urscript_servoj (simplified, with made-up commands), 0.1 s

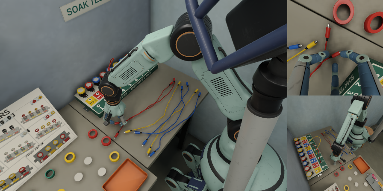R joints -24 23 104 -6 41 34, 425 202 25, 2 2 -100, 100 -9 2, 35, tips 0 -26 146, 21 12 146, -23 13 147. Torso joints 169. Base. Camera -1 489 781, 43 -49 -76, -77 -64 -3
servoj([-0.4240, 0.4043, 1.8231, -0.1073, 0.7120, 0.5865])
rq_move(192)
set_thumb([0.000, -0.026, 0.146])
set_index([0.021, 0.012, 0.146])
set_middle([-0.023, 0.013, 0.147])
set_torso([0.169])
set_base([0.000, 0.000, 0.0000])

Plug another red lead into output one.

servoj([-0.4226, 0.4065, 1.8255, -0.1071, 0.7064, 0.5857])
set_index([0.022, 0.012, 0.146])
set_base([0.000, 0.000, -0.0001])
